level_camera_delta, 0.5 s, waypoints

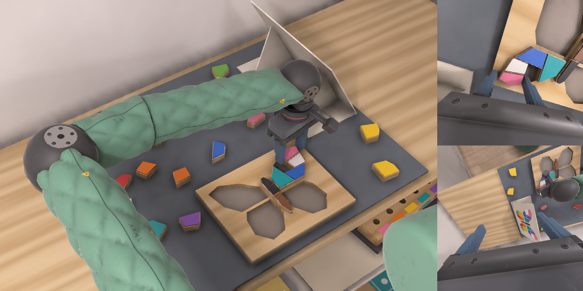R 352 662 1016, 0 100 0, -89 0 -47, 110. L 158 1051 916, 0 100 0, -75 -1 -66, 53. Camera 1092, 0 75 66, 100 0 0

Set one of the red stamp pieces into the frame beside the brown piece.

R501500500500500500500 L499490500501500500498
